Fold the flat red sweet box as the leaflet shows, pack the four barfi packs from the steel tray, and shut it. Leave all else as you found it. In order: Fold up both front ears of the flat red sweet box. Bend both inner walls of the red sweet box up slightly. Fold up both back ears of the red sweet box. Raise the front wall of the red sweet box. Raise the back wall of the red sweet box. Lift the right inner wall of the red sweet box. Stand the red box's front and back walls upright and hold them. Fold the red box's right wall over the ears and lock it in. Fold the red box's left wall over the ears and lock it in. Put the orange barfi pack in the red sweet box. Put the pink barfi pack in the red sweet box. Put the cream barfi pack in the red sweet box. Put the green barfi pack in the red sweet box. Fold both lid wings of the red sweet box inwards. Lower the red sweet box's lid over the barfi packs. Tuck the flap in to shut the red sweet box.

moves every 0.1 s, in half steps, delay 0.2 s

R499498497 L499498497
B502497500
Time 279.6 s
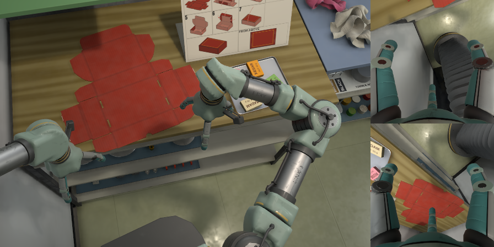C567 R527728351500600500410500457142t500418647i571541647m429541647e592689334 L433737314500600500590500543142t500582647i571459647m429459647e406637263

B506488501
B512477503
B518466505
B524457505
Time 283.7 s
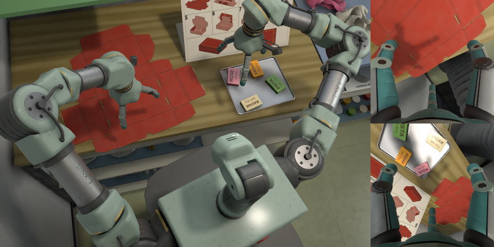C567 R557728405500600500412500453142t500418647i571541647m429541647e623689391 L470742374507598517597489523142t500582647i571459647m429459647e433646314

L534504541531534491500e466552510
L536500542534534490500e464554509
L538496541537534489500e464556506
L541490541538536490500e465560505
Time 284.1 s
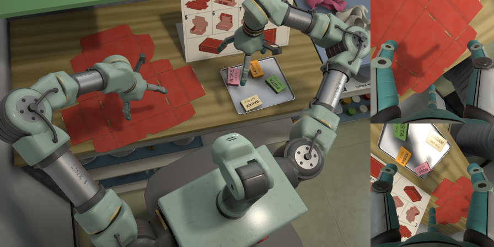C567 R557728405500600500412500453142t500418647i571541647m429541647e623689391 L475743381515594529598483505142t500582647i571459647m429459647e429652315

L544484540541536489500e463566504
L545478538544536489500e462566501
L545472534547536488500
L544466528549538487500
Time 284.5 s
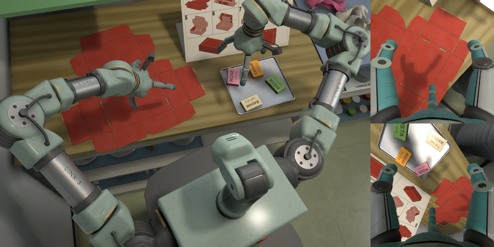C567 R557728405500600500412500453142t500418647i571541647m429541647e623689391 L483742389528585545595479479142t500582647i571459647m429459647e423661316

L541460524553538489500
L537454520555536489500
L535448511557534490500e465574484
L530446504559534491500e469570482
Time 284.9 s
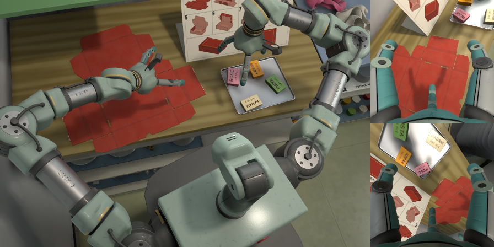C567 R557728405500600500412500453142t500418647i571541647m429541647e623689391 L491737396546567558586482452142t500582647i571459647m429459647e417672315

L525442496561532494500e473572482
L519442488562532497500e472572477
L511442481563530500500e472572472
L505446473564528501500e474574469
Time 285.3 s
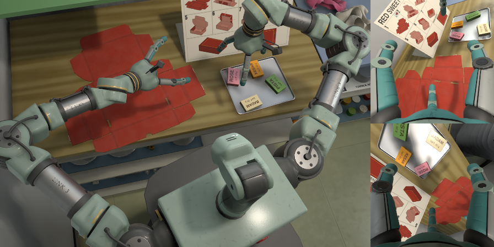C567 R557728405500600500412500453142t500418647i571541647m429541647e623689391 L498727398562542566573499432142t500582647i571459647m429459647e411685312

L502450464565526504500
L498454457566526506500
L497456450564524510500
L496460444563524512500e486562464
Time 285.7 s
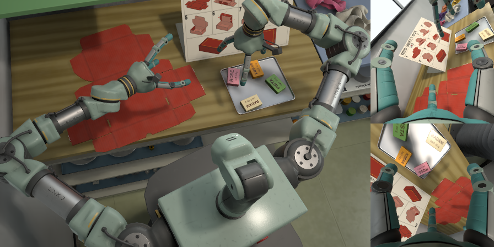C567 R557728405500600500412500453142t500418647i571541647m429541647e623689391 L500717394573517566561527425142t500582647i571459647m429459647e406698306

L498464436562524513500
L500472430563526516500e493562465
L500478426562528518500e494560466
L501484424556528519500e496556467
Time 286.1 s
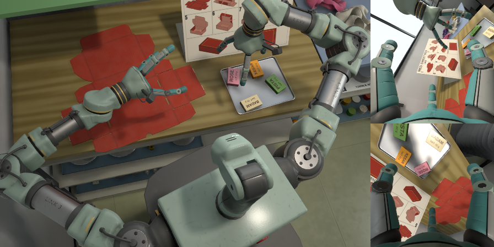C567 R557728405500600500412500453142t500418647i571541647m429541647e623689391 L499709385582498557547558433142t500582647i571459647m429459647e403708300

L501490424551530523500e498552471
L500500426548528526500e503548476
L496512428543528530500e503544479
L492522435539526532500e503544479
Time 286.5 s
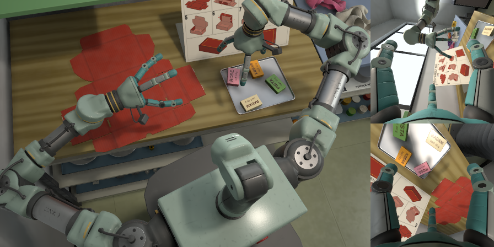C567 R557728405500600500412500453142t500418647i571541647m429541647e623689391 L500706372591491540529582452142t500582647i571459647m429459647e402718293

L485532442534522536500e506540482
L477540452528518540500e506538482
L468548460522512541500e507536481
L460554469518506543500e507534481
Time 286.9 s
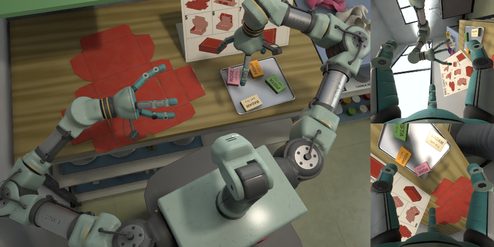C567 R557728405500600500412500453142t500418647i571541647m429541647e623689391 L498711359597503523503596473142t500582647i571459647m429459647e402726288

L452558479514502543500e507532481
L444560488509498545500e506530482
L439560494505492542500e507528483
L432558497501488542500e506526482
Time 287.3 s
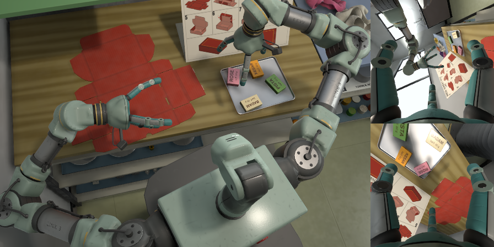C567 R557728405500600500412500453142t500418647i571541647m429541647e623689391 L492720354595523520480597483142t500582647i571459647m429459647e403731285

L429554498499484541500e505524480
L424550499496480537500e507522483
L422546498494478534500e507522481
L422542498491476532500e506520482
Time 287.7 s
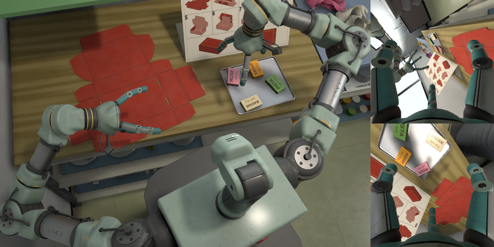C567 R557728405500600500412500453142t500418647i571541647m429541647e623689391 L480731354585545526458589483142t500582647i571459647m429459647e404736281

L423538496490474529500e506518485
L424532495489474526500e505516484
L426530491489474523500e505516484
L429524491488474521500e504514486
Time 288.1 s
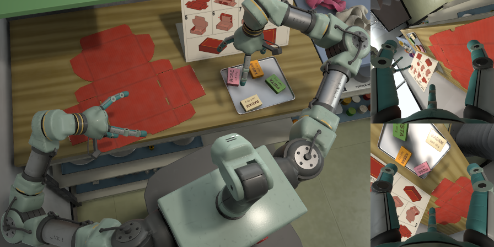C567 R557728405500600500412500453142t500418647i571541647m429541647e623689391 L466739354570562535444578472142t500582647i571459647m429459647e405740277

L434522489490474517500e505512487
L440518488489474514500e505512487
L445516486490476513500e504510489
L452514488491478511500e503508490
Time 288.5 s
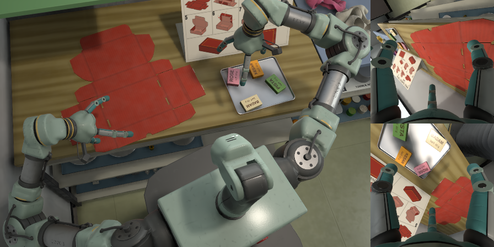C567 R557728405500600500412500453142t500418647i571541647m429541647e623689391 L451745353554573541441568457142t500582647i571459647m429459647e406743273

L457510486492480509500e502508492
L463508488491482507500e501506494
L468506488491484507500e502506497
L474504489494486506500e502504497
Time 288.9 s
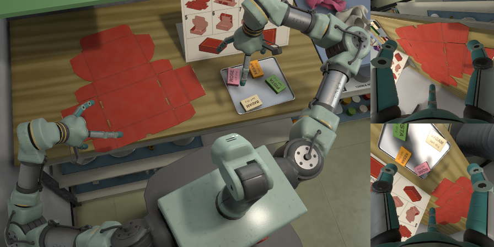C567 R557728405500600500412500453142t500418647i571541647m429541647e623689391 L443748351545578543443562446142t500582647i571459647m429459647e406744271

L480502491497490505500e502502497
L488502493498492503500
L493500496
hold
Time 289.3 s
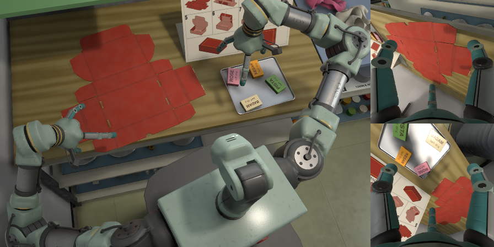C567 R557728405500600500412500453142t500418647i571541647m429541647e623689391 L438749350538581544446558439142t500582647i571459647m429459647e407745270

L499498497
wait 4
L502496497
hold
hold
hold
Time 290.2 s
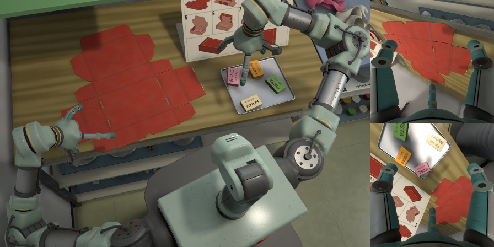C567 R557728405500600500412500453142t500418647i571541647m429541647e623689391 L437750349537582544447557438142t500582647i571459647m429459647e407745269

R498500496499500502500t500505500i496498500m504498500 Lt500495500i496503500m504503500
R492502493498500503500t500512500i490494500m510494500 L499500497t500488500i489506500m511506500
R486508489496500507500i490494500m510494500 L499502497t500488500i490506500m510506500
R477512484497500510500t500509499i491495499m509495499 L499506497t500490500i491505500m510505500
R467520478494498515500t500506500i491495500m509495500 L501508498t500494500i491505500m509505500
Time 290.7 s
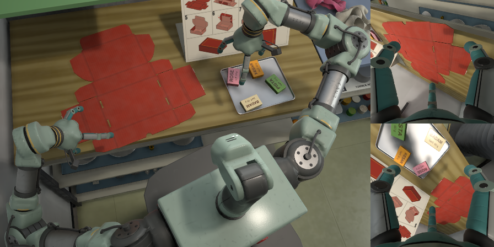C567 R556728404499600499412498453131t500426647i564537647m436537647e623690391 L437750349537582544447557438131t500574647i564463647m436463647e407745269

R460526474490498517500t500506500i490494500m510495500 L501512498t500495500i490505500m510505500
R453532470488498521500t500506500i490494500m510494500 L500514500t500495500i490505500m509506500
R448536467486500524500t500507500i490494500m510494500 L499518502498500499500t500494500i490506500m509506500
R442536464487500525500t500507500i490494500m510494500 L499522502t500493500i490506500m510506500
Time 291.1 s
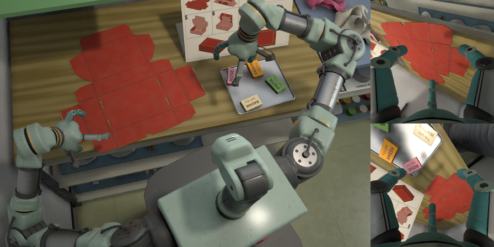C567 R549733400489599493413487452105t500436647i551529647m449530647e621696392 L437752349537582544447557438106t500564647i551470647m449470647e407747268

R442538464486500527500t500508500i490494500m510494500 L501524503t500492500i490506500m510505500
R442538464486498527500t500508500i490494500m510494500 L501526503t500492500i490506500m510506500
R444538465485498526500t500509500i491495500m510494500 L500526504t500491500i490506500m510506500
R442538464486498524500t500509500i495498500m504497500 L498524503t500491500i496503500m504503500
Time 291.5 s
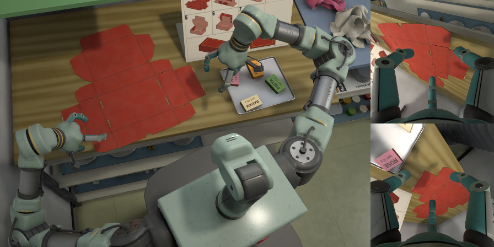C567 R539739395476596487416472454084t500444647i541523647m459524647e620703393 L436756350537582543447557437085t500556647i541476647m459476647e408748268

R442538464486500524500t500511500i496498500m504498500 L498522503t500491500i496502500m504502500
R444540465487500525500i499499500m501499500 L499518502t500489500
R446542466487500525500t500507499i488493497m512493497 L502518501t500493499i489507497m512506497
R451548473490500522500t500503500i499499500m501500500 L502516501t500497500i499501500m501501500
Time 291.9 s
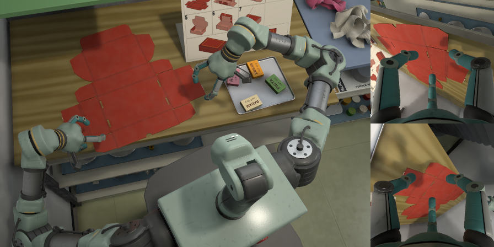C567 R527747388460589477422454457065t500457647i534520647m466519647e617716392 L436761351537582543447557437066t500543647i534480647m466480647e410751267

R460554481490500517500t500508499i491495498m509495498 L502514501t500494499i494504499m506504499
R472556493t500502500i505503501m495503501 L500512500t500498500i504497501m496498501
R485554503497500505500 L501512498
R492546505 L501512498
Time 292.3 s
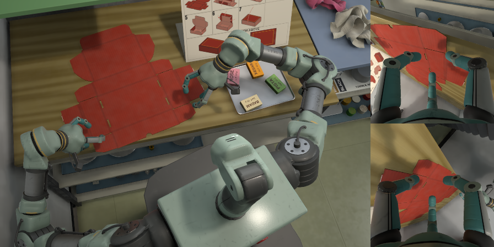C567 R520755384451583472428444459051t500463646i528516646m472516646e616724391 L436764351537582543447557437054t500538646i529484646m471483646e411752266

R498538503 L504512498
R497532501 L504510498m499499500
R498528499 L503508499
R499522497
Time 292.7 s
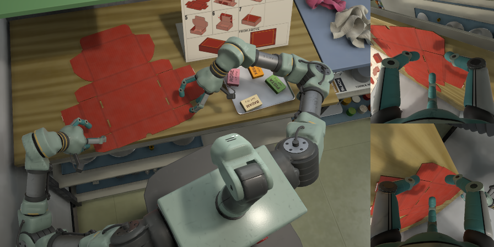C567 R518763385450582472429443460060t500463646i533519647m467519647e615729389 L436766351537582543447557437059t500537646i532481647m468482647e411753265

R499516497 L501504498
hold
R501502498
hold
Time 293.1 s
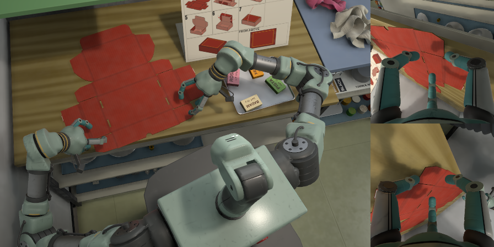C567 R518768385450582472429443460060t500463646i533519647m467519647e615732388 L436768351537582543447557437059t500537646i532481647m467481647e412754265

hold
hold
hold
R502496497
R502494497
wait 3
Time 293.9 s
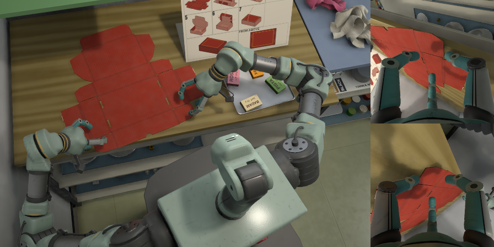C567 R518768385450582472429443460060t500463646i533519647m467519647e615732388 L436768351537582543447557437059t500537646i532481647m467481647e412754265

R498502496 L503504499
R494506494 L506510501
R491510492 L513510505
R486510492 L519506507
R483506490 L521502508
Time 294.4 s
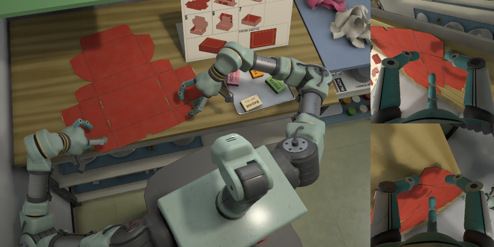C567 R518768385450582472429443460060t500463646i533519647m467519647e615732388 L437769352537582543447557437059t500537646i532481647m467481647e412755265

R481502489 L521502508t500502501
R483500490t500498501
R483502490 L512502503501500498500t500501501
R484504491
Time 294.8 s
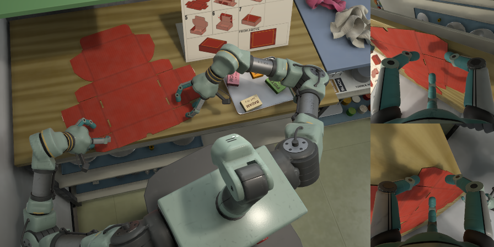C567 R515769384451582472428443460060t500462646i533519647m467519647e612733389 L439769353537582543447557437059t500538646i532481647m467481647e413755267

R486504492t500503501 L511502502
R488504493 L509500501
R491502492t500505501 L509498501t500498500
R491498492 L509496501t500497500
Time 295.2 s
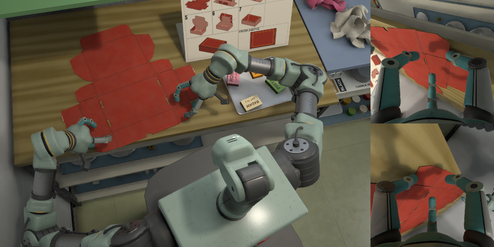C567 R514768383452583473427445460062t500459646i533519647m467519647e611733389 L439769353536583543446556437061t500540647i532481647m467481647e413755267

R491496492t500507500 L507494500t500495500
R491494492 L507492500t500494499
R493492491t500509499 Lt500492499
R496492484499500506500t500510499 L504494498502502497500t500490499
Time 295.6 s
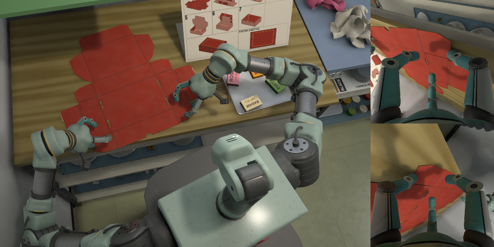C567 R514768383452583473427445460063t500457648i533519647m467519647e610733390 L440768353536583543446556437063t500543647i532481647m467481647e413755268

R495494474499504506500t500512498 L501494494502506497500t500489498
R496496460500508504500t500513498 L496496491502510497500t500488498
R493496452498510503500t500514497 L495496488502512497500t500487498
R493496452498510503500t500515497 L494498490502510497500t500486498
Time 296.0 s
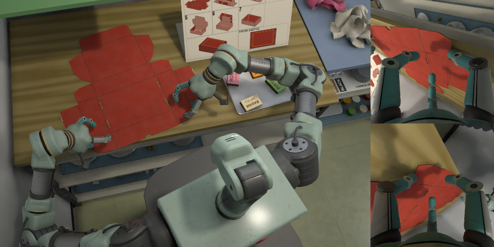C567 R513767381451583473427444461064t500457648i533519647m467519647e611734389 L439767353537583542445556438063t500544647i532481647m467481647e412754267

R492496458498508503500t500515497 L498498492501510498500t500485497
Rt500515497
Rt500516497 Lt500484497
R493498491500500504500t500516496
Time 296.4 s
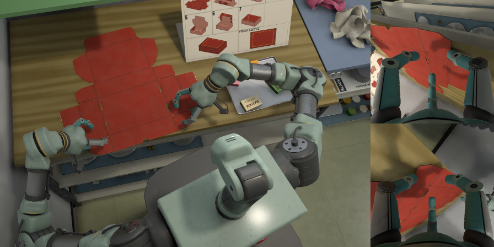C567 R513767375449583476425444465063t500458647i533519647m467519647e611735388 L437767351539583541442556442062t500542647i532481647m467481647e411752266

Rt500517496 Lt500484497
Rt500517496
Rt500517496 L512498500501500494500t500484497
Rt500517496 Lt500484496
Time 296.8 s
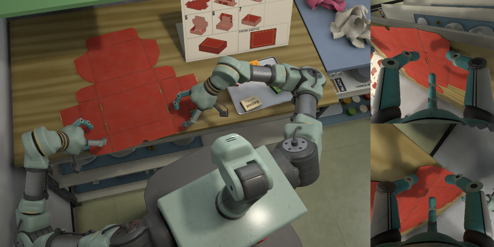C567 R513767374449583477424445466062t500460647i533519647m467519647e611735388 L436767351539583540440556442061t500540647i532481647m467481647e410752265

R490494494t500518496 L512494500t500484496
R490488494 L513488501t500484496e507510511
R487482495499496506500t500518496 L517476503t500484496
R485476494t500518496 L521468503
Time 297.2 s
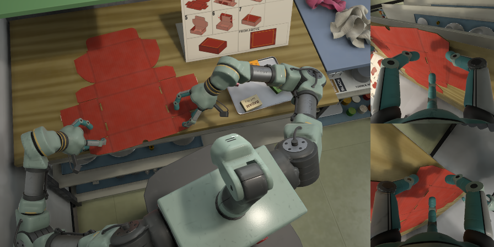C567 R513767374450583477424445466062t500460647i533519647m467519647e611735388 L436767351539583540441556442060t500539647i532481647m467481647e410751265

R482470492t500518496 L528458507
R477466491 L536456510t500485497
R472462488t500518496 L541460513t500487498
R466464487 L540470512t500491499
